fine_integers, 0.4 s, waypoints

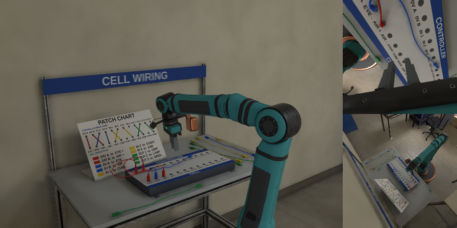R 495 10 173, -1 -17 -98, 97 -24 4, 23. Camera -681 878 694, 79 -57 -24, -59 -81 -2
49536,1006,17287,23667,18468,-1682,2276

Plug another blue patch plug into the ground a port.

52879,-5573,16247,16772,20480,-4996,2276
